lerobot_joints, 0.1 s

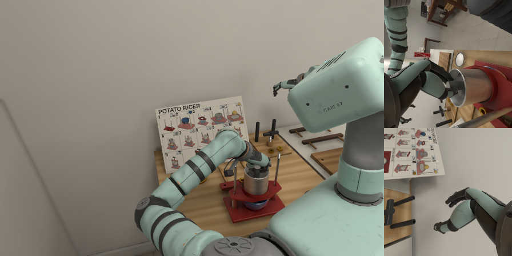R joints 49 88 -35 79 -98 46 141, 599 -519 271, 39 -21 -90, 87 41 28, 53, tips 12 6 105, 18 72 106, 4 72 105. L joints 71 21 -54 105 100 -75 -31, 371 -138 184, 35 -33 -88, 65 76 -3, 15, tips 13 -23 104, 18 -51 105, 4 -52 105. Torso joints 259. Base. Camera -83 376 745, 75 -44 -50, -54 -84 -7
{"right_j1.pos": 49.2, "right_j2.pos": 88.2, "right_j3.pos": -34.7, "right_j4.pos": 78.9, "right_j5.pos": -98.2, "right_j6.pos": 46.0, "right_j7.pos": 141.2, "right_grip.pos": 66, "right_thumb_x.pos": 12.3, "right_thumb_y.pos": 6.4, "right_thumb_z.pos": 104.5, "right_index_x.pos": 17.7, "right_index_y.pos": 72.2, "right_index_z.pos": 105.6, "right_middle_x.pos": 3.8, "right_middle_y.pos": 72.1, "right_middle_z.pos": 105.1, "left_j1.pos": 70.9, "left_j2.pos": 21.3, "left_j3.pos": -53.8, "left_j4.pos": 105.3, "left_j5.pos": 100.2, "left_j6.pos": -75.4, "left_j7.pos": -30.8, "left_grip.pos": 19, "left_thumb_x.pos": 12.6, "left_thumb_y.pos": -23.4, "left_thumb_z.pos": 104.4, "left_index_x.pos": 17.8, "left_index_y.pos": -51.2, "left_index_z.pos": 105.3, "left_middle_x.pos": 3.8, "left_middle_y.pos": -51.6, "left_middle_z.pos": 105.0, "t1.pos": 258.9, "forward.pos": 0.0, "left.pos": 0.0, "turn_left.pos": 0.0}

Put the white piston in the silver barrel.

{"right_j1.pos": 49.2, "right_j2.pos": 88.1, "right_j3.pos": -34.7, "right_j4.pos": 78.8, "right_j5.pos": -98.2, "right_j6.pos": 46.1, "right_j7.pos": 141.1, "right_grip.pos": 66, "right_thumb_x.pos": 12.3, "right_thumb_y.pos": 6.3, "right_thumb_z.pos": 104.5, "right_index_x.pos": 17.7, "right_index_y.pos": 72.0, "right_index_z.pos": 105.6, "right_middle_x.pos": 3.8, "right_middle_y.pos": 72.2, "right_middle_z.pos": 105.1, "left_j1.pos": 70.9, "left_j2.pos": 21.3, "left_j3.pos": -53.8, "left_j4.pos": 105.2, "left_j5.pos": 100.3, "left_j6.pos": -75.4, "left_j7.pos": -30.9, "left_grip.pos": 1, "left_thumb_x.pos": 14.8, "left_thumb_y.pos": -36.7, "left_thumb_z.pos": 100.4, "left_index_x.pos": 16.9, "left_index_y.pos": -42.8, "left_index_z.pos": 103.1, "left_middle_x.pos": 4.0, "left_middle_y.pos": -46.4, "left_middle_z.pos": 102.9, "t1.pos": 258.8, "forward.pos": 0.0, "left.pos": 0.0, "turn_left.pos": 0.0}
